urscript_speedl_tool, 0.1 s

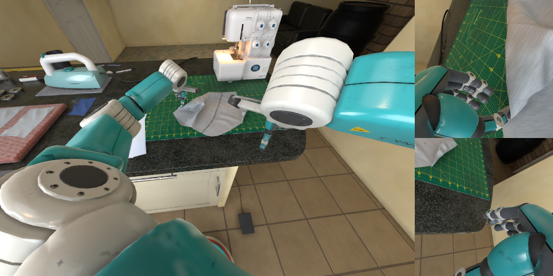R 129 213 186, 0 100 0, 62 0 78, 63, tips 10 -8 81, 14 69 82, 3 70 83, -8 70 80, -19 69 68. L -95 327 463, -8 100 1, -3 0 -100, 19, tips 10 -17 82, 13 -46 83, 3 -45 83, -8 -45 80, -19 -46 72. Camera 1273, 0 77 64, 100 0 0

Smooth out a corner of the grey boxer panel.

speedl(in_tool([0.000, 0.000, 0.000, 0.00, 0.00, 0.00]), a=5) # right
rq_move(0) # right
set_thumb([0.000, 0.000, 0.000]) # right
set_index([0.000, 0.000, 0.000]) # right
set_middle([0.000, 0.000, 0.000]) # right
set_ring([0.000, 0.000, 0.000]) # right
set_little([0.000, 0.000, 0.000]) # right
speedl(in_tool([-0.107, 0.096, 0.039, -0.05, -0.09, 0.02]), a=5) # left
rq_move(206) # left
set_thumb([0.010, -0.037, -0.019]) # left
set_index([0.000, 0.000, 0.000]) # left
set_middle([0.000, 0.000, 0.000]) # left
set_ring([0.000, 0.043, 0.001]) # left
set_little([-0.001, 0.044, 0.000]) # left
